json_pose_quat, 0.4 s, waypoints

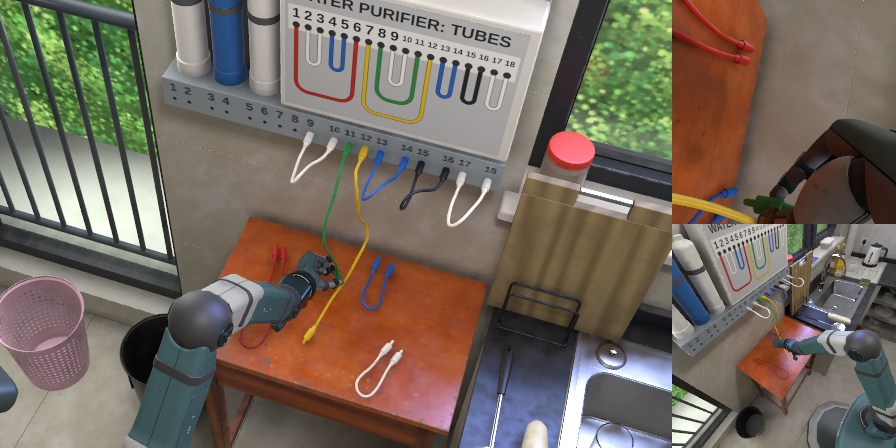R 701 -74 115, 54 -57 -61, 76 64 7, 3, tips 15 33 124, 16 56 125, 7 44 65. Base. Camera -333 -455 1649, 59 22 -78, 40 -91 4
{"arm": {"position": [0.701, -0.074, 0.115], "rotation": [0.412, 0.393, 0.807, -0.155], "gripper": 0.003, "thumb": [0.015, 0.033, 0.124], "index": [0.016, 0.056, 0.125], "middle": [0.007, 0.044, 0.065]}, "base": [0.000, 0.000, 0.000]}

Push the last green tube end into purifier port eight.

{"arm": {"position": [0.691, -0.053, 0.157], "rotation": [0.493, 0.387, 0.770, -0.117], "gripper": 0.000, "thumb": [0.018, 0.060, 0.114], "index": [0.021, 0.030, 0.113], "middle": [0.007, 0.045, 0.063]}}
